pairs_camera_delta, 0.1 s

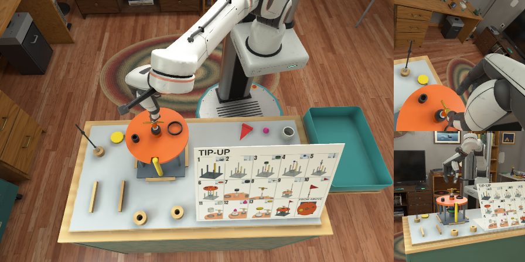R -148 -61 736, -2 53 85, -59 -69 42, 24, tips 21 35 176, 21 98 178, 9 62 106, -14 57 94, -30 56 84. Camera 892, -1 -49 -87

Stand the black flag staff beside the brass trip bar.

position x=-13 y=-1 z=+0 rotation rx=-2.3 ry=-2.8 rz=-2.4 grip=+1 thumb thumb_x=+0 thumb_y=+0 thumb_z=+0 index index_x=-1 index_y=+0 index_z=+0 middle middle_x=+0 middle_y=+0 middle_z=+0 ring ring_x=+0 ring_y=+0 ring_z=-1 little little_x=+0 little_y=+0 little_z=+0
